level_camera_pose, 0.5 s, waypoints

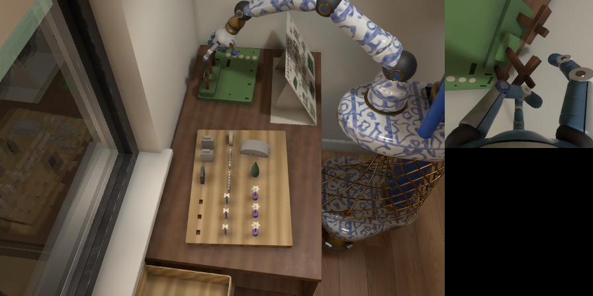R -74 1119 1359, -49 87 8, -86 -50 13, 86, tips 0 28 102, 53 31 147, -54 31 146. Base. Camera 1299, -3 79 61, 100 4 0
R482780590451587508414450513086t500500500i500500500m500500500 B500500500

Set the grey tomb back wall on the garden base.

R481773569451587507414451511085t500500499
